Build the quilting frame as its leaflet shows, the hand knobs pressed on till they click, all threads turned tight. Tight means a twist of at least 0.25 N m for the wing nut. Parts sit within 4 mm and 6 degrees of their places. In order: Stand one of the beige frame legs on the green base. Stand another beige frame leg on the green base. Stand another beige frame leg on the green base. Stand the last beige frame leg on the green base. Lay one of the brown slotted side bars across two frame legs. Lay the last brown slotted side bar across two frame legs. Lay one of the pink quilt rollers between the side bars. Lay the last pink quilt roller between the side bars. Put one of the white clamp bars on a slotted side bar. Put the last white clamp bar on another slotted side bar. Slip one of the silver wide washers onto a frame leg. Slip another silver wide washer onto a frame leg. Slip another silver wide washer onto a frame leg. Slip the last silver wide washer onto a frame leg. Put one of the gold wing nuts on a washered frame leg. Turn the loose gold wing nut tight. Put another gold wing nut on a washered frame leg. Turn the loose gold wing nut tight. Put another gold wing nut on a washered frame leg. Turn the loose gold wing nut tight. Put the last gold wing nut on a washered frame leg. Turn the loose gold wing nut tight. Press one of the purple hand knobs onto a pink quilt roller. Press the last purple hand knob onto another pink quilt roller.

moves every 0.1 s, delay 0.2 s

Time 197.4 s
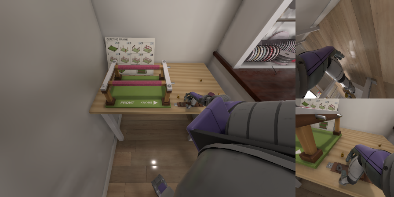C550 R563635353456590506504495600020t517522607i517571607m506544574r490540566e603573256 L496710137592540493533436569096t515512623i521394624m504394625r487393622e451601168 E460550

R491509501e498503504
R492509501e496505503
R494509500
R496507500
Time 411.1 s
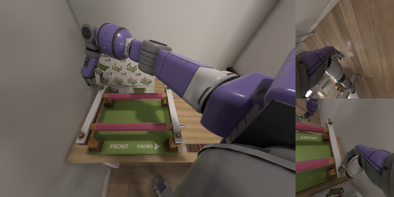C550 R434588351510598515444518419017t515530624i523563625m507563626r490540566e497538323 L496711137592540493533436569096t515512623i521394624m504394625r487393622e452601168 E460550

R500515501501497499500
R500511502501514499500
R499503500500525500500
R500500500500529500500e540512522
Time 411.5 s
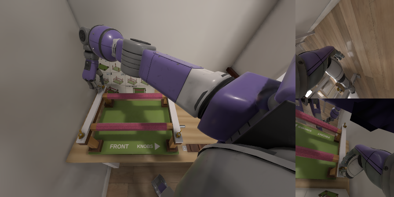C550 R435592351507598517462518409017t515530624i523563625m507563626r490540566e491537319 L496711138592540492533436569096t515512623i521394624m504394625r487393622e453601169 E460550

R499500500500533500500
R498500500500543500500
R497500500500553501500
R498500501500558501500t501501500m499500500
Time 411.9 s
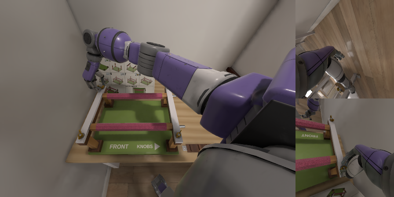C550 R434593350514598513430519431018t515530624i523563625m507563626r490540566e504541326 L496711137592540493533436569096t515512623i521394624m504394625r487393622e452601168 E460550

R498500501500557501500
R498500502500557501500m499499499
R498500503500559501500t502501500e507506500
R499501503500561501500
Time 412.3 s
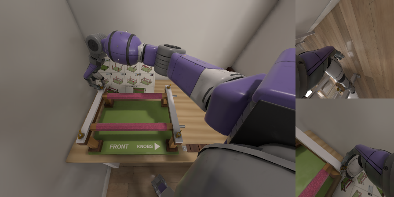C550 R433592350519598499402519509019t514530624i523563625m506564626r490540566e520545331 L496711138592540493533436569096t515512623i521394624m504394625r487393622e452601168 E460550

R499500503500563501500m500498499
R500500503500563500500
R500500503500562500500e472496492
R501500503500563500500t501502500
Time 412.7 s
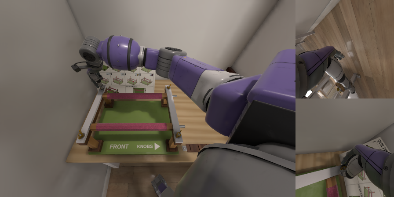C550 R433593351510598485443518580018t515530624i523563625m506564625r490540566e516547330 L496711138592540493533436569096t515512623i521394624m504394625r487393622e453601168 E460550

R502499503500563500500m500498500e463495485
R502500502500562500500
R503500501500561499500e460492479
R502501500500545499500m499498499
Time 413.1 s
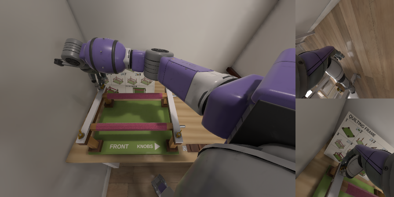C550 R433593352496598482516519597018t515530625i523563625m506564625r490540566e506546326 L496711137592540492533436569096t515512623i521394624m504394625r487393622e452601168 E460550

R501499500501521499500
hold
R501500500t501503500
R500500500500499500500
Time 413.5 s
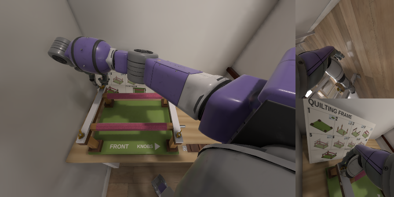C550 R433592352487598487569518570018t515530625i523563625m506563625r490540566e494544320 L496710137592539492533436569096t515512623i521394624m504394625r487393622e452601168 E460550

R499497500500482500500t501503499m500498500
R498492500500459500500
R498488499500444500500t500501499m501499500e536495522
R498488498499439500500t499499500m501501500e538492521
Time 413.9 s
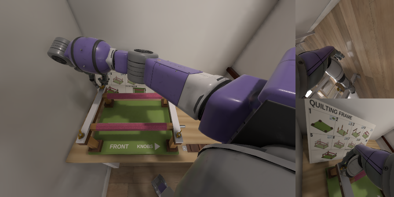C550 R433591352490598486556518581015t516532624i523563625m506562625r490540566e499544323 L496710137592539493533436569096t515512623i521394624m504394625r487393622e452601168 E460550

R498491497499437500500t499498500m500502500e538494518
R499496497499437500500e535498514
R499499497500438500500e530500510
R500500497500437500500
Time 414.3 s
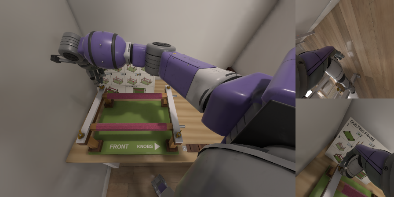C550 R432588352503598482486518597016t515532624i523563625m506562625r490540566e510542329 L496711138592540493533436569096t515512623i521394624m504394625r487393622e452601168 E460550

R500501496499438500500
R501500497499439501500
R501500498499441501500
R501500499499441501500
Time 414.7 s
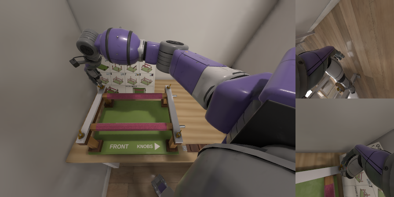C550 R433588350518598493411519542017t515531624i523563625m506563625r490540566e520543332 L496711138592540493533436569096t515512623i521394624m504394625r487393622e452601168 E460550

R501500498499441500500
R502500499499438500500
R502500499500444500500
R502501500500455500500
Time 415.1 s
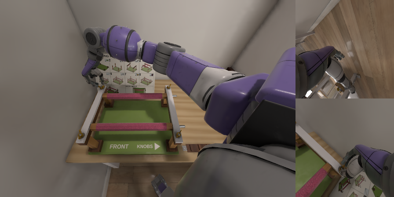C550 R434588350517598508410519460017t515531624i523563625m506563625r490540566e510542329 L496711137592540493533436569096t515512623i521394624m504394625r487393622e452601168 E460550

R502501500501463500500
R502503501501466500500
R501509501501478499500
R500514500
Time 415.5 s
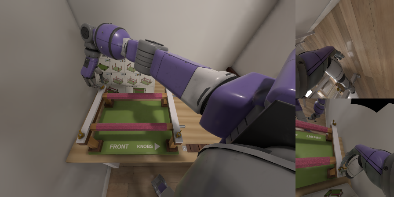C550 R434588351508598516451518415017t515531624i523563625m506563625r490540566e495537322 L496711137592540493533436569096t515512623i521394624m504394625r487393622e452601168 E460550

R500512500500498499500
R501506501
hold
R500500500
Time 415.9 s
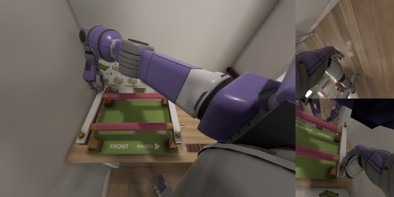C550 R434592351507598517464518409017t515531624i523563625m506563625r490540566e488536317 L496711137592540493533436569096t515512623i521394624m504394625r487393622e452601168 E460550

hold
R500500500501502500500
R499500500501511500500
R499501500500522500500e534512522
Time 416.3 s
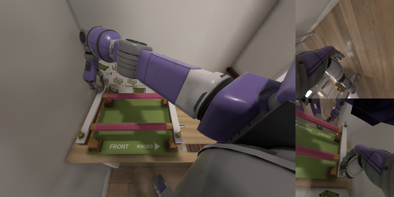C550 R435592351507598517464518409017t515531624i523563625m506563625r490540566e489536317 L496711138592540493533436569096t515512623i521394624m504394625r487393622e452601168 E460550

R499500500499529501500
R499501499499535501500
R498500500500543501500
R498500501500552500500
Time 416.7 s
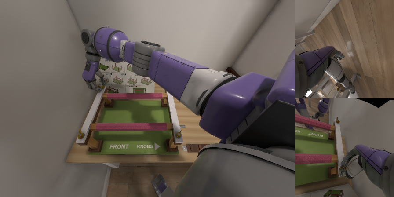C550 R434592350512598514437519425017t515531624i523563625m506563625r490540566e504541326 L496710137592539492533436569096t515512623i521394624m504394625r487393622e452601168 E460550

R498499501499557501500
R498500501499558501500t501501501
R498500502500557501500m500498500e518497505
R498500502500558501500
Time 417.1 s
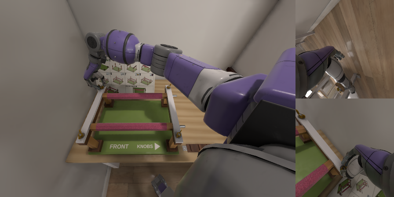C550 R434592350519598505405519477018t514530624i523563625m506564625r490540566e516544330 L496710137592540493533436569096t515512623i521394624m504394625r487393622e452601168 E460550

R499500503500557501500
R499501503499554501500t502501499m500497499
R499500502500545500500m500497499
R500500502500535500500t502502499m500496499e487498497
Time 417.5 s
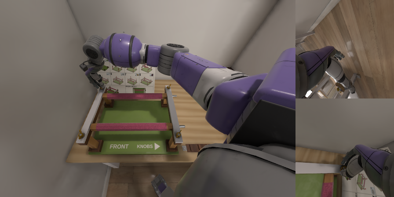C550 R433593351514598489423518561019t514530625i523563625m507565626r490540566e519544331 L496711138592540493533436569096t515512623i521394624m504394625r487393622e453601169 E460550

R500500501500530500500
R501500501500528500500m499496499
R501500501500528500500t503504499m499496498
R501500501500528500500t504504499
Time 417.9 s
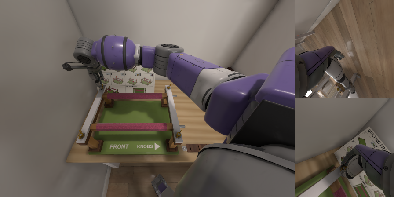C550 R432593351508598484457518588020t513529625i523563625m507564626r490540566e515544330 L496711138592540493533436569096t515512623i521394624m504394625r487393622e453601168 E460550

R501500501500528499500m499496498
R501500501500526499500t505505499e484497494
R501500501500520500500m499495498
R501500500500513500500t506506499
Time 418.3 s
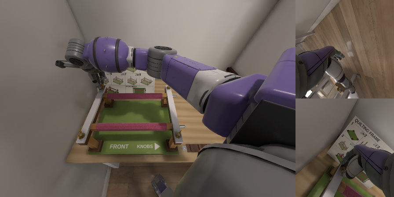C550 R432593352501598482494518598020t513528624i523563625m507564626r490540566e509545328 L496711138592540493533436569096t515512623i521394624m504394625r487393622e453601168 E460550

R501500500500510500500t507506499m498494498
R501500500500510499500t508507499
R501500500500510499500
R501500500500510500500t508508499m499493498
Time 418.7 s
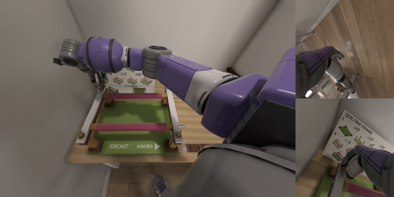C550 R432592352496598482516518597020t512528624i523563625m507565625r490540566e506544326 L496710137592540492533436569096t515512623i521394624m504394625r487393622e452601168 E460550

R501500500500510500500t509508499
R501500500500510500500
R500500500500497500500t509509499m499492498
Rt510509498m499492497
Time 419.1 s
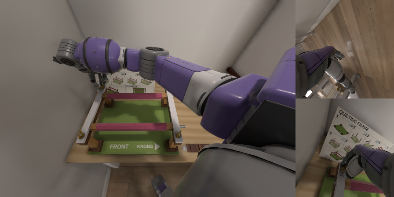C550 R432592352494598483530518594020t513529625i523563625m507565626r490540566e502544325 L496710137592540493533436569096t515512623i521394624m504394625r487393622e452601168 E460550

Rt510509498
Rm499492497
hold
R500500500500505500500t509510497
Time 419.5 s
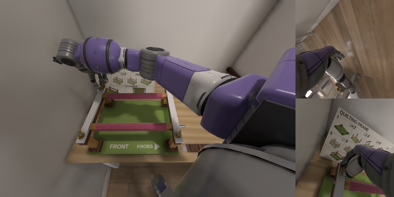C550 R432592352495598483525518595019t514529625i523563625m506564626r490540566e504544325 L496710137592540493533436569096t515512623i521394624m504394625r487393622e452601168 E460550

R501500501499515499500
R501500501499518499500t510511497
R501500500500512499500m498492496
hold
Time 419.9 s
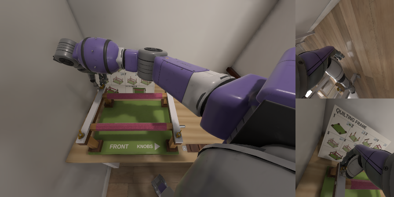C550 R433592352493598483536518591020t514529625i523563625m507564626r490540566e502544325 L496710137592540493533436569096t515512623i521394624m504394625r487393622e452601168 E460550

Rt511512497m498491496
hold
R502493500499501500500t511507497i500505500m499496497
R504480501499500500500t511500498i500511500m499503498
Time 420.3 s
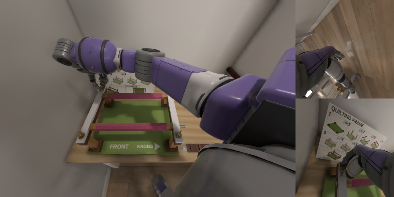C550 R433592352493598484542518589020t514529625i523563625m506564625r490540566e500544323 L496710137592540493533436569096t515512623i521394624m504394625r487393622e452601168 E460550

R515471505500497500500t511492498i500515500m499510498
R533475509501490501500t503482500i500517500m499517498e540491521
R548485513501485501500t493477501i500516500m501520501e559496525
R554489515501482501500t492483502m501514502e565497521
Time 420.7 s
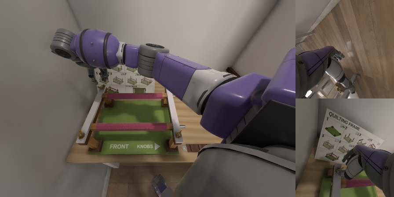C550 R437585354493598484538518591034t524525623i523576626m505572624r490540566e503542326 L496711138592540493533436569096t515512623i521394624m504394625r487393622e452601168 E460550

R553488514501482501500t493491501e566496514
R554489513501482501500t497497500
R555490511501481500500
R555492508501481500500
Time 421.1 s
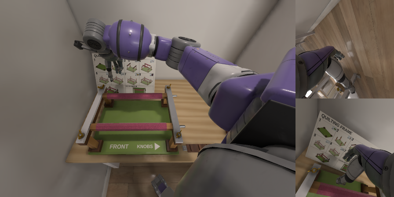C550 R458580359495599485514516598070t516504625i523589626m506589625r490540566e528540334 L496711137592540493533436569096t515512623i521394624m504394625r487393622e452601168 E460550

R554494503501482501500
R554496498501482501500
R556498492501481501500
R555501487501481501500
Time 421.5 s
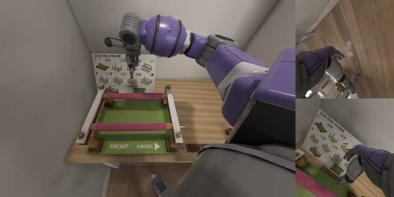C550 R481577362498599486488514598070t515504624i523589626m506589625r490540566e556539333 L496711137592540493533436569096t515512623i521394624m504394625r487393622e452601168 E460550

R552503482501482501500
R550506477501482501500
R549507474501482501500
R549509472501483501500e549474449
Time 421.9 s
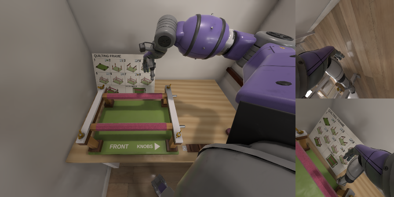C550 R503577356500599488462511592070t515504624i523589626m506589625r490540566e583533321 L496711137592540493533436569096t515512623i521394624m504394625r487393622e452601168 E460550

R547510471501484501500
R547512471500485501500
R547513471500485501500
R546514472500486501500
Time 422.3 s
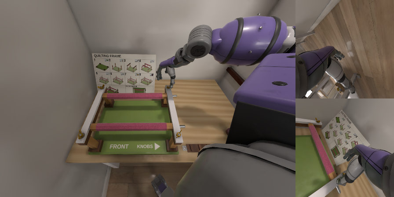C550 R523581344501600491440508580070t515504624i523589626m506589625r490540566e603523301 L496710137592540493533436569096t515512623i521394624m504394625r487393622e452601168 E460550

R546515472501486501500e515481447
R547517472501486501500e511488449
R546518472501486501500e509496451
R545519473501487500500e506505455
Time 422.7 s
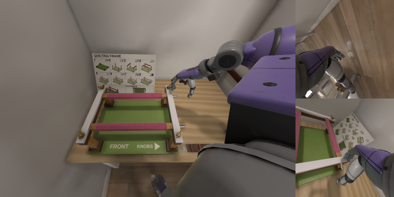C550 R545588331501600493423505564070t515504624i523589626m506589625r490540566e614512272 L496711138592540493533436569096t515512623i521394624m504394625r487393622e452601168 E460550

R546520472501487500500e506513452
R545521471500487500500e504519455
R545522472500488500500e501522459
R543522473501488500500e499515466
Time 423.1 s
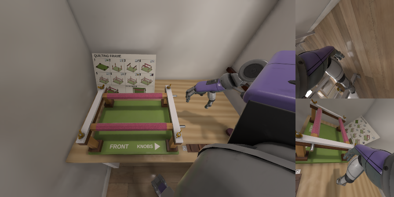C550 R561595321501600495415504552070t515504624i523589626m506589625r490540566e616514257 L496710137592540492533436569096t515512623i521394624m504394625r487393622e452601168 E460550

R543523472501488500500e497504477
R543523473500489500500e497494488
R545523472500489500500e498490496
R543522472501488500500e499492499
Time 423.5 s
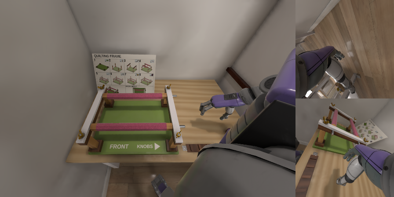C550 R581605307501600496407502536070t515504624i523589626m506589625r490540566e615520242 L496710137592540492533436569096t515512623i521394624m504394625r487393622e452601168 E460550

R543524471501488500500e500498500
R541524470501487500500e500504499
R539523469501487500500e501508500
R538524468501487500500e501513499
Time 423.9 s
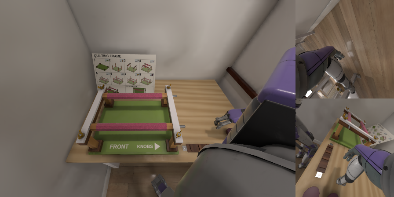C550 R596614297500600498402501522070t515504624i523589626m506589625r490540566e615518241 L496710137592540493533436569096t515512623i521394624m504394625r487393622e452601168 E460550

R532522472501488500500
R525517477501490499500
R515511485500493499500
R506505493
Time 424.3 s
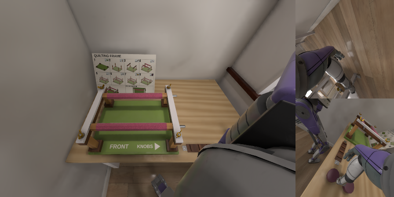C550 R612623284500600501400500503070t515504624i523589626m506589625r490540566e615525239 L496710137592540493533436569096t515512623i521394624m504394625r487393622e452601168 E460550

hold
hold
hold
hold
R501500501
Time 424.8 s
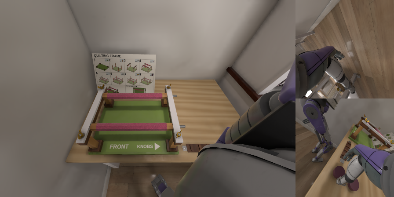C550 R614625282500600500400500500070t515504624i523589626m506589625r490540566e615526240 L496710137592540493533436569096t515512623i521394624m504394625r487393622e452601168 E460550

R501499501
hold
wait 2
Re501497504
Re502491510
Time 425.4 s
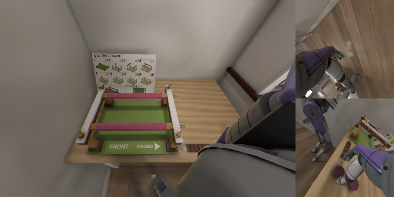C550 R614624282500600500400500500070t515504624i523589626m506589625r490540566e615526240 L496710137592540493533436569096t515512623i521394624m504394625r487393622e452601168 E460550

Re502488514
hold
hold
hold
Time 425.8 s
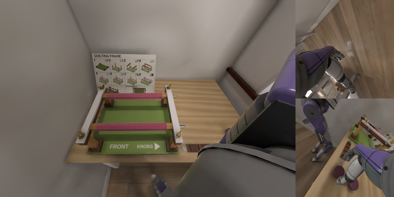C550 R614625282500600500400500500070t515504624i523589626m506589625r490540566e616523243 L496710137592539493533436569096t515512623i521394624m504394625r487393622e452601168 E460550

hold
R500509502t500505500i500496500m500495500
R501518504e502513508
R501523504500499500500t500505500i500496500m500495500e503518512
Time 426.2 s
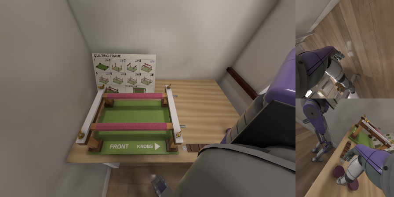C550 R614626282500600500400500500068t515505624i523588626m506588626r490540566e616523244 L496710137592540493533436569096t515512623i521394624m504394625r487393622e452601168 E460550

R501522502t500505500i500496500m501495500e502518509
R500517501i500496500m501495500e501515505
R500511500t500504500i500496500m500495500e500509502
R500505500t500504500i500495500m500495500e500504501
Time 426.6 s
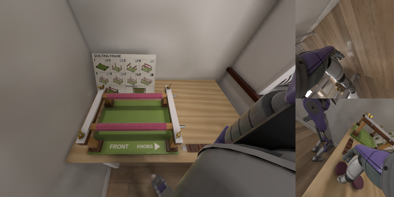C550 R614634283500600500400500500057t515511624i523583626m506582626r490540566e616529247 L496711137592540493533436569096t515512623i521394624m504394625r487393622e452601168 E460550

Rt500504500i500495500m500495500e500502500
Rt500504500i500495500m500495500
R500500500t500504500i500495500m500494500
Rt500504500i500495500m500494500
